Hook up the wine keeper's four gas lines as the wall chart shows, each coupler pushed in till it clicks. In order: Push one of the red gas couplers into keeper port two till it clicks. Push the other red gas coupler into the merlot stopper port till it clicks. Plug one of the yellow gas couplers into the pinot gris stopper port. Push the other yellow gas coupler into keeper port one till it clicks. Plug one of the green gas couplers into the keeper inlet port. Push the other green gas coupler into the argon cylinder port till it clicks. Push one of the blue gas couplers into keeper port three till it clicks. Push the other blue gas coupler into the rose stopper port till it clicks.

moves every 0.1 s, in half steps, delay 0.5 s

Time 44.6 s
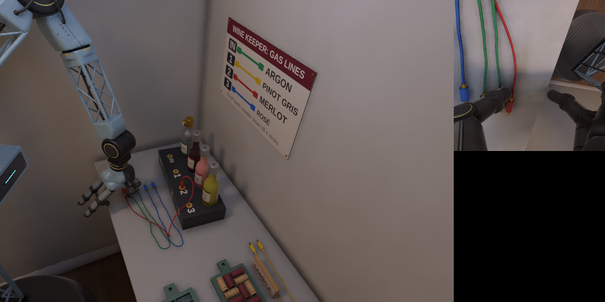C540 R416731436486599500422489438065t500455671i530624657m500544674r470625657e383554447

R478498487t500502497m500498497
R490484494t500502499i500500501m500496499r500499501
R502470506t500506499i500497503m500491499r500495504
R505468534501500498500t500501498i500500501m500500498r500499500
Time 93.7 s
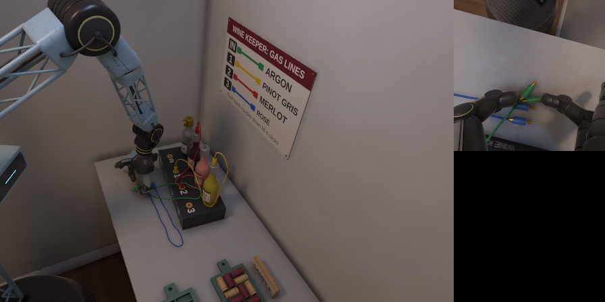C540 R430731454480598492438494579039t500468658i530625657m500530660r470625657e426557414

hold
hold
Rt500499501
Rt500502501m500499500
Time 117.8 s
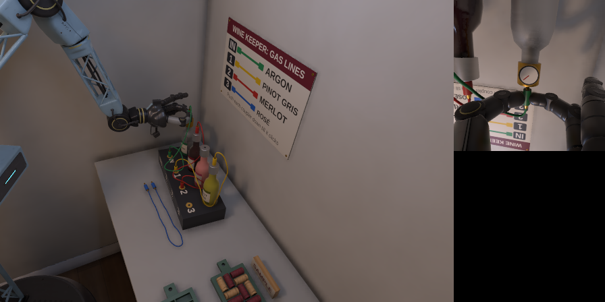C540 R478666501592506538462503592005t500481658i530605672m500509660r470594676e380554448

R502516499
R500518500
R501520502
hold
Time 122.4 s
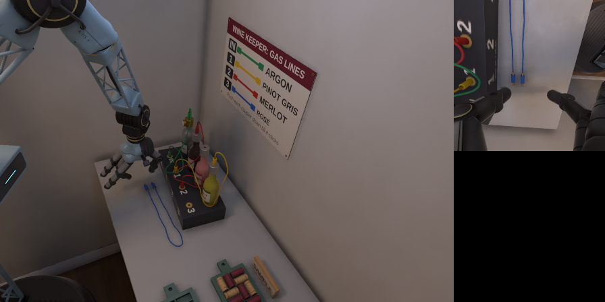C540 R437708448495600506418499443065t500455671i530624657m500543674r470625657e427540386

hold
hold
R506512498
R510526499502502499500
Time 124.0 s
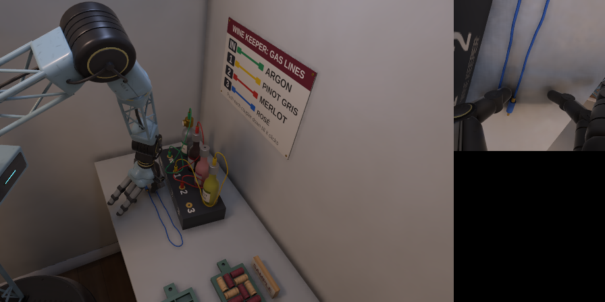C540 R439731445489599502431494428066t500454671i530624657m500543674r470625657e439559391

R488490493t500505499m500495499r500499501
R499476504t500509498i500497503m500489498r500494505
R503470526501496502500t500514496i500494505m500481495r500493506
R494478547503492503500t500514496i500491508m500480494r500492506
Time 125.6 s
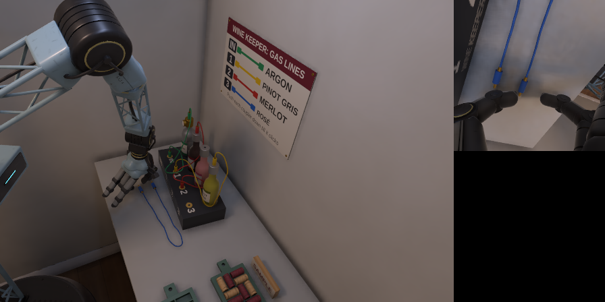C540 R432727453488599505435495424034t500470657i530625657m500528660r470622659e437557393

R496506485t500493505
R500506492
R501512496500502500500t500497501r500503497
R499518498t500499499
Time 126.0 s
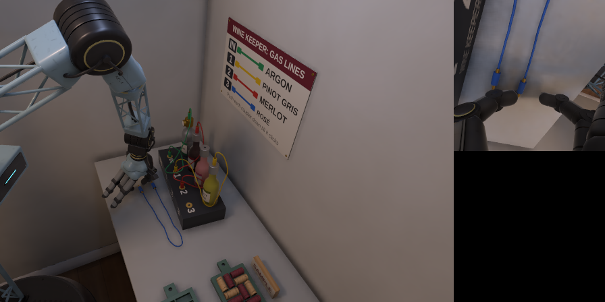C540 R431727451487599507433497426044t500464665i530625657m500532666r470622660e438556391

R498518501t500501498
R500512500t500503495m500499497r500503497
R500508500t500505495i500499501m500497500r500503497
R496508501t500508495i500496504m500492499r500501499
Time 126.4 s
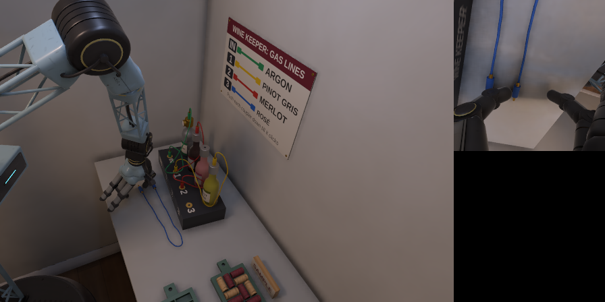C540 R431729448488599510430498428065t500455672i530625657m500543674r470622659e438556391

R496510501t500512496i500493506m500483498r500498501
R496510501t500499500i500501499m500501498r500504496
R497512503499500502500t500499496m500501494e503510510
R497512503497500503500t500497495m500504493e505514505
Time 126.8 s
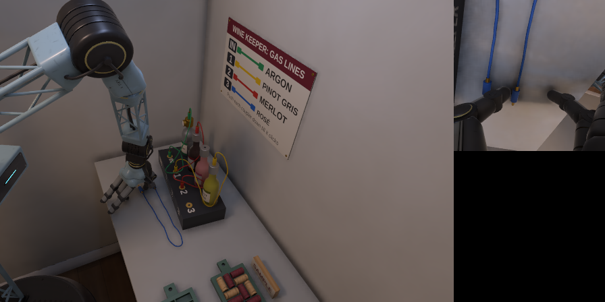C540 R431732448488599510430498429062t500456669i530625657m500542672r470621660e438558393

R494512502497500505500t500499495m500500493e509516502
R494510502497498505500t500501496m500497493e510514497
R496506499m500496496e508510498
R496504499498500501500t500502499m500496498e504506499
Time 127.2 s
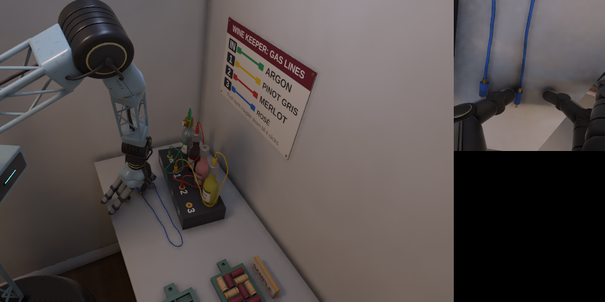C540 R430733448487599509430498429050t500463665i530623658m500536670r470618663e438559394

Rt500502500e502502499
Rt500503500
Rt500500502i500499501m500497499
Rt500503500i500494505m500491497r500502498
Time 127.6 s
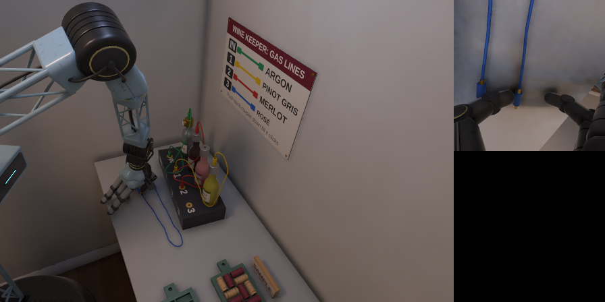C540 R429735449485599507430495428048t500463658i530625657m500534661r470619662e440561394

Rt500509497i500493506m500483494r500499501
R498500501t500508497i500493506m500487496r500496503
Rt500502500i500504497m500504502r500508493
Ri500506495r500506495
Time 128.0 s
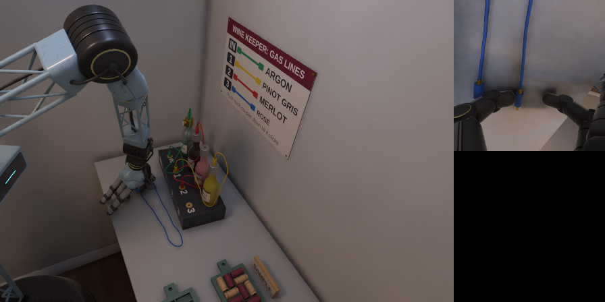C540 R429735448485599507430495429043t500465658i530625657m500532660r470619662e440561394

Rt500500502m500507504r500508493
Rr500503497
R501500502t500503500
R501504502t500503499m500499499
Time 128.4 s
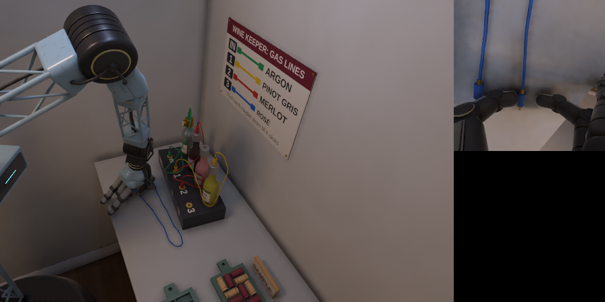C540 R429735449485599507430495429023t500472656i530618662m500518656r470616664e440561394

R501508502t500505498i500499501m500494497r500500499
R500508500t500509497i500496503m500488495r500498502
Rt500512495i500493506m500482491r500495504
Rt500512496i500492507m500483492r500494505
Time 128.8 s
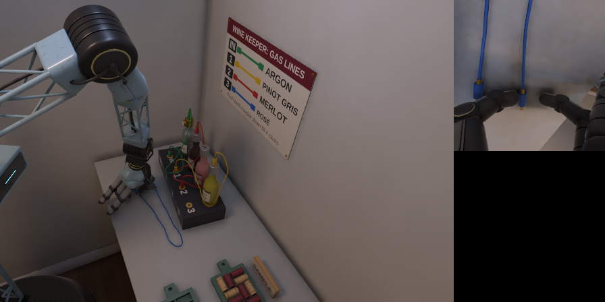C540 R429735449485599507430495429032t500471658i530624658m500526660r470623659e440561394

Rt500511496i500492506m500487494r500493505
Ri500491507m500489496r500495504
R500500500t500510497i500492506m500487495r500496503
Rt500511496i500493505m500485493r500495503
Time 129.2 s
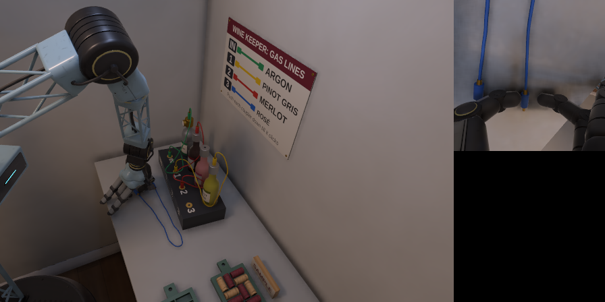C540 R429736449485599507430495429018t500477656i530621660m500518657r470618663e440562395

R501504502502500499500t500512496m500484492r500497502
Rt500512495i500494504m500483491
R500504500i500494504r500497501
R500502500i500493505m500482490r500498501
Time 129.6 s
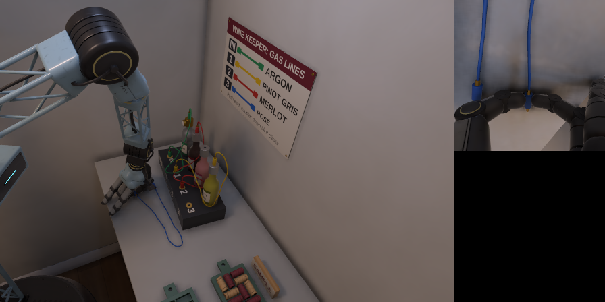C540 R429736449485599506430494429007t500483655i530615665m500513656r470611669e440562395

R500488500i500492505r500498501
R504472499501498498500i500493504r500495502
R513456494493492490500i500497502m500481488r500496502
R522448488484484480500i500496502r500496502
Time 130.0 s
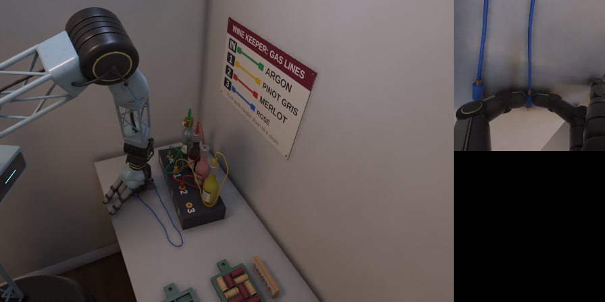C540 R429736449485599506430493429007t500484656i530613667m500514657r470607671e440562394

R534444482475478470500i500494503r500495502e423434561
R549446474471474464500i500496502e423444561
R561452466472472460500i500496502e419452566
R562456468474472459500i500496502r500497501e411460577
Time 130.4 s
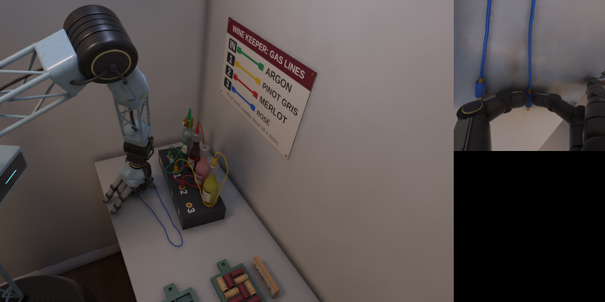C540 R430732449486599506431494428006t500484657i530606671m500514658r470602673e437558394

R560460469476474457500e410470579
R562462468476474457500e416482577
R562464470478474456500i500497501e425494573
R560466471481474455500e436504568
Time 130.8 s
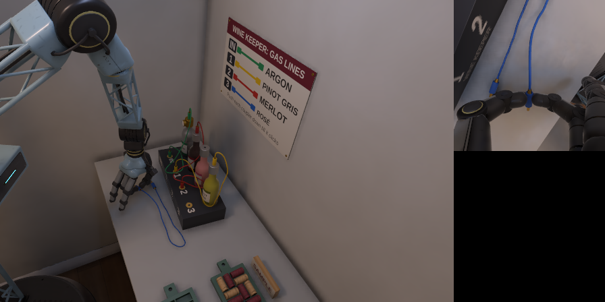C540 R438722444507599489442495419006t500484657i530602673m500514658r470597675e422546405

R561470473483472453500e453516561
R561472473487472452500
R561474475489472451500
R565476474489470447500
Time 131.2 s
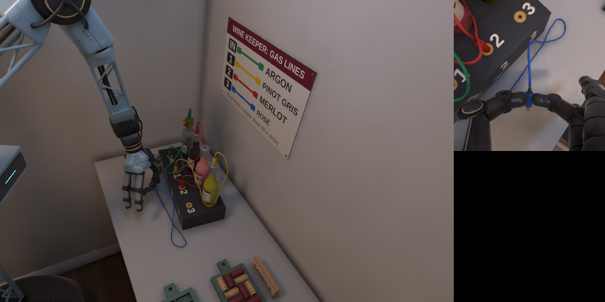C540 R451714436537590478457495410006t500484657i530598675m500514658r470594676e407541419

R567478473492466442500
R568482477496464441500
R562490483500466442500
R551500488502468448500
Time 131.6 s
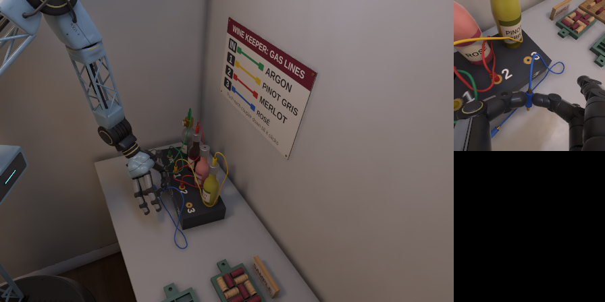C540 R464708431566572480474496403006t500484657i530596676m500514658r470594676e400545429

R538514494502472456500t500510495i500499500m500481487
R528522494504480468500
R518530497503490481500e528584517
R510526499502496491500
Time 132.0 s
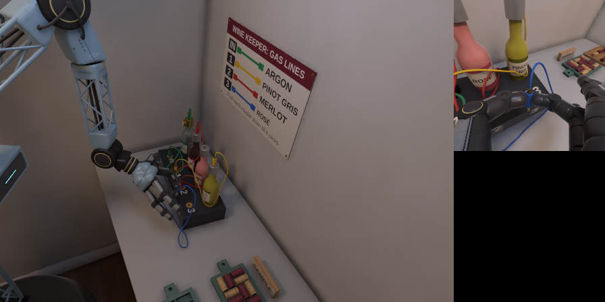C540 R481703425593537498498498400006t500484657i530596676m500514658r470594676e405562439

hold
R500504500
hold
hold
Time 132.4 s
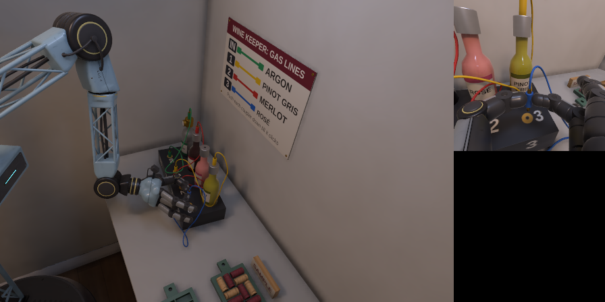C540 R487706425598516511512498401006t500484657i530594676m500514658r470594676e411583445

hold
Rm500480486
hold
hold
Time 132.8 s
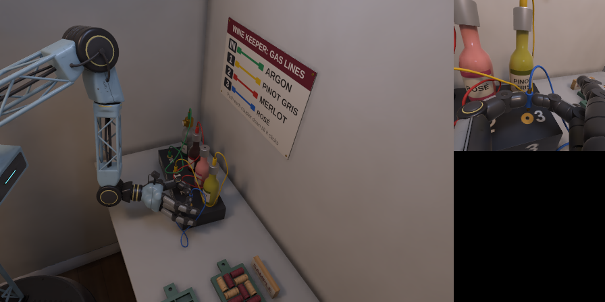C540 R488708425598514512512498401006t500484657i530594676m500514658r470594676e413586446

R498502499501500498500
R496508499500500494500
R494514500500500494500
R496516499500500494500
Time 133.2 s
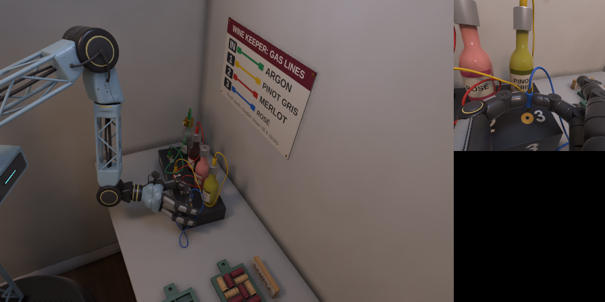C540 R488708425598514512512498401006t500484657i530594676m500514658r470594676e413586446

R498514499
R499512498
R500508500
R500506500
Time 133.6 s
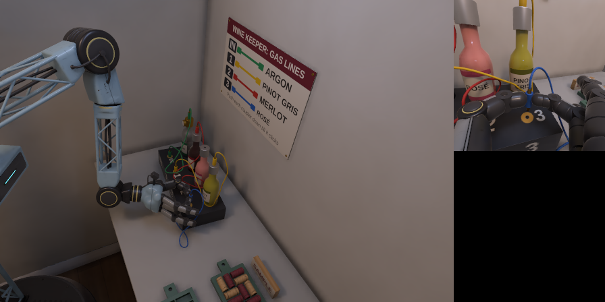C540 R487709424599512512512498401006t500484657i530594676m500514658r470594676e413589447

R500506500
R500506500
R499506498
hold
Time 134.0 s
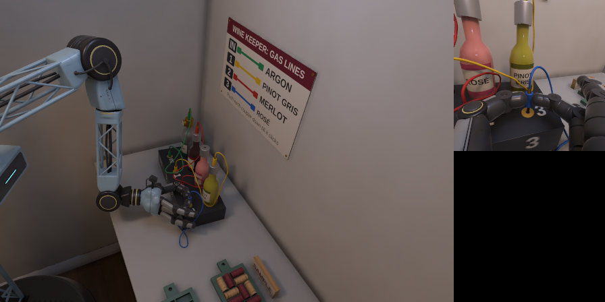C540 R487712424599510512512498401006t500484657i530594676m500514658r470594676e413593448

hold
hold
R500502500t500510496m500480485
R500508500
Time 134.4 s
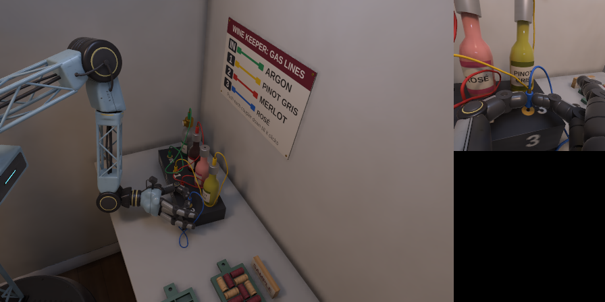C540 R487713424599510512512498401006t500484657i530594676m500514658r470594676e413595448

R500514500
R499518498
R499516498
R500518500
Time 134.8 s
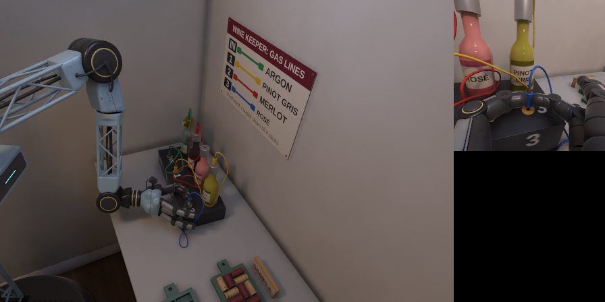C540 R487713424599510512512498401006t500484657i530594676m500514658r470594676e413595448

R500518500
R500516500
hold
hold
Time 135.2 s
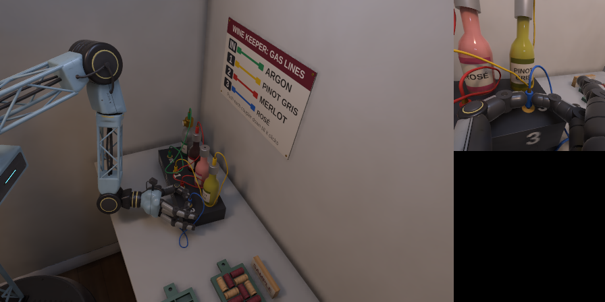C540 R486715424599509512512498401006t500484658i530594676m500513657r470594676e413597448

hold
R500504500t500508496m500485490
R500500500500500500500t500503499m500495497
Rt500499500m500501500
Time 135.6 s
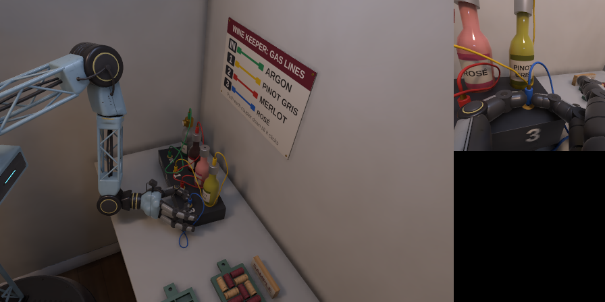C540 R486717424599509512512498401006t500484658i530594676m500513657r470594676e414598449

R502498499
R504494499t500498500m500501500
R508488498t500498500m500501500e506488492
R508484500t500496500m500503500
R508484500t500495500m500504500
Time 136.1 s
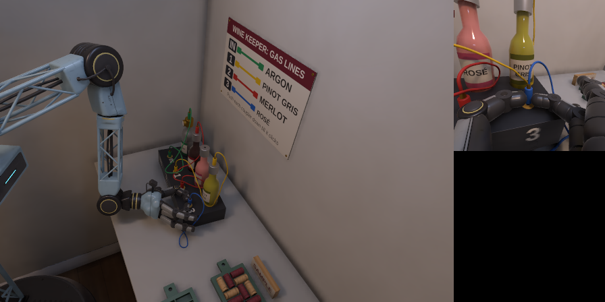C540 R486717424599509512512498401006t500483658i530594676m500513657r470594676e413598449

Rt500495500
Rt500497500i500502499r500502499
R500500500i500514493m500501502r500515492
Rt500506500i500530481m500499503r500530481
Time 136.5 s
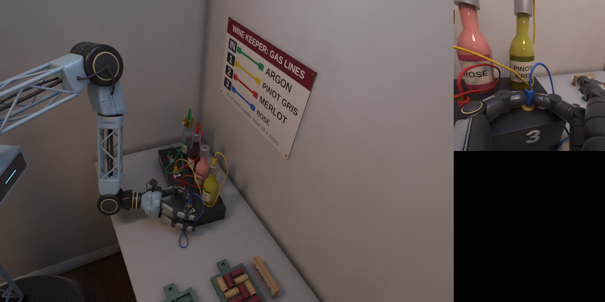C540 R487715424599509512512498401010t500481658i530594676m500514657r470594676e414596448

Rt500507500m500498503
Rm500496501
Rt500505500m500495500
Rt500499500m500499500
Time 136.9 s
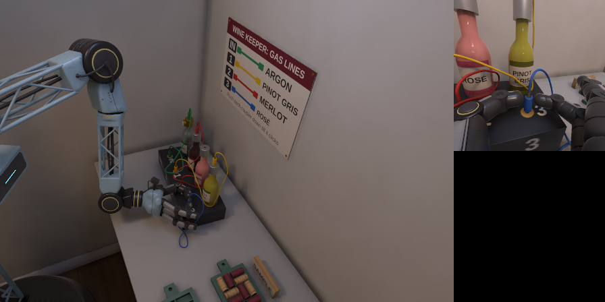C540 R488713424599509512512498401018t500477658i530595676m500518657r470595676e414595448

Rt500503497i500498502m500492495r500498502
Rt500508494i500493506m500484490r500493506
Rt500513492m500479487
Rt500512493i500492506m500481489r500492506
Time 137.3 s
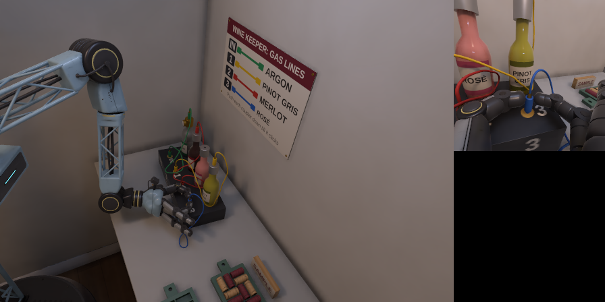C540 R488713424599509512512498401011t500482658i530624658m500516660r470623658e414595448

Rt500512493i500492506m500481489r500492506
Ri500492506r500492506
Rt500512494i500492505r500492505
Ri500492505r500492505
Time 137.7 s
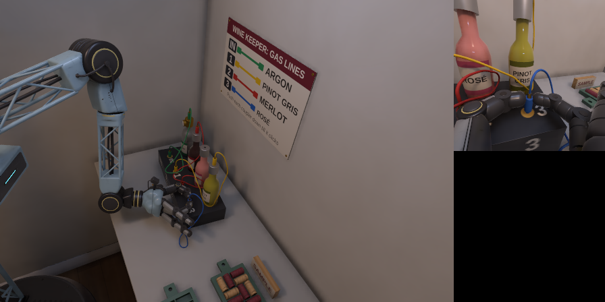C540 R488713424599509512512498401008t500483657i530621661m500514659r470621661e414595448

R499502498i500492505r500492505
R499506498i500492505r500492505
R499510498
R500514500
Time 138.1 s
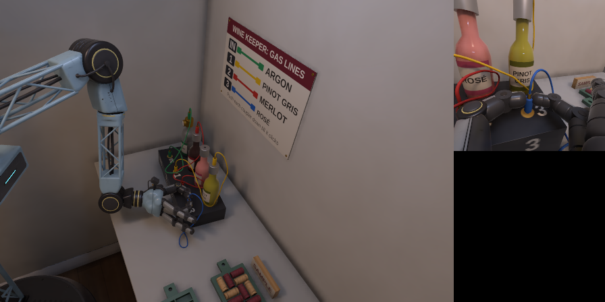C540 R488713424599509512512498401007t500483657i530612668m500514659r470611668e414595448

R500516500
R500516500
R499512498
hold
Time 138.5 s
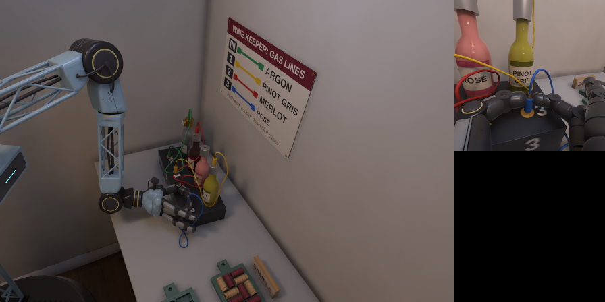C540 R488714424599509512512498401007t500483657i530602673m500514659r470602674e414595448

R499510498
hold
hold
R499504498t500506497m500490495
